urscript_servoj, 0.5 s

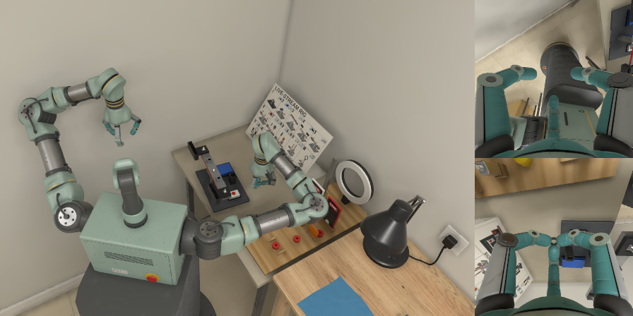R joints 86 64 -67 117 -139 138 88, 422 -347 150, 5 -3 -100, -4 100 -3, 10, tips 0 -13 133, 12 6 133, -11 6 133. L joints 126 37 -79 106 -107 143 -24, 363 170 361, -1 0 -100, 69 -72 -1, 59, tips 0 38 139, 32 -19 139, -32 -19 139. Torso joints 276. Base. Camera -560 -343 1340, 68 7 -73, 16 -99 6
servoj([1.4963, 1.1160, -1.1678, 2.0352, -2.4177, 2.4016, 1.5371]) # right
rq_move(238) # right
set_thumb([0.000, -0.013, 0.133]) # right
set_index([0.012, 0.006, 0.133]) # right
set_middle([-0.011, 0.006, 0.133]) # right
servoj([2.1908, 0.6531, -1.3860, 1.8519, -1.8762, 2.4969, -0.4161]) # left
rq_move(149) # left
set_thumb([0.000, 0.038, 0.139]) # left
set_index([0.032, -0.019, 0.139]) # left
set_middle([-0.032, -0.019, 0.139]) # left
set_torso([0.276])
set_base([0.000, 0.000, 0.0000])

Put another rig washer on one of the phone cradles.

servoj([1.6149, 0.7645, -1.2813, 1.8363, -2.3819, 2.3455, 1.4491]) # right
rq_move(255) # right
set_thumb([0.000, -0.010, 0.130]) # right
set_index([0.006, 0.003, 0.130]) # right
set_middle([-0.006, 0.003, 0.129]) # right
servoj([2.1855, 0.6551, -1.3818, 1.8588, -1.8755, 2.4933, -0.4084]) # left
set_thumb([0.000, 0.038, 0.140]) # left
set_index([0.033, -0.019, 0.139]) # left
set_torso([0.278])
set_base([0.000, 0.000, -0.0002])
